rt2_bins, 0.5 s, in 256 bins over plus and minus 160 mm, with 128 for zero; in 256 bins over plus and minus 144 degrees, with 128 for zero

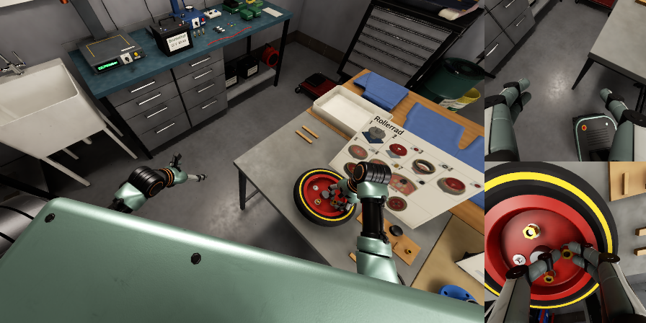R 435 -299 94, 0 0 -100, -74 -67 0, 14, tips 0 -16 145, 12 13 147, -12 18 147. L 403 300 151, 60 -11 -79, -18 -98 0, 107, tips 0 63 145, 12 -61 147, -12 -62 147. Base. Camera 119 15 797, 50 12 -86, 23 -97 0

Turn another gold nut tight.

0 126 129 132 128 128 181 229 128 128 128 128 132 128 128 125 127 128 129 128 128 128 128 39 128 128 128 128 128 128 128 128 128 128 128 128
